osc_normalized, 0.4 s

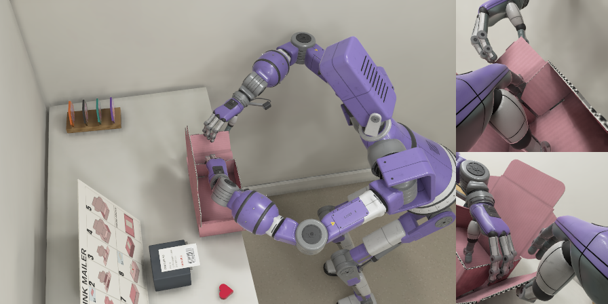R 588 -160 127, 44 32 -84, 68 49 54, 50, tips 15 14 124, 21 79 125, 4 79 125, -12 80 122. L 608 -66 35, 11 -40 -91, 3 92 -40, 76, tips 15 -1 123, 21 -92 125, 4 -92 125, -13 -93 122. Base. Camera 770 1111 1559, -11 -64 -76, -99 16 1

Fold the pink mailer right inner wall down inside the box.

[0.001, 0.000, -0.002, 0.000, 0.000, 0.000, -0.04, 0.000, 0.000, 0.000, 0.000, 0.000, 0.000, 0.000, 0.000, 0.000, 0.000, 0.000, 0.000, 0.005, 0.042, 0.158, 0.024, -0.006, 0.010, -1.00, -0.004, 0.082, -0.018, 0.000, -0.078, 0.000, 0.000, -0.085, 0.000, 0.000, -0.084, 0.000, 0.000, 0.000, 0.000]
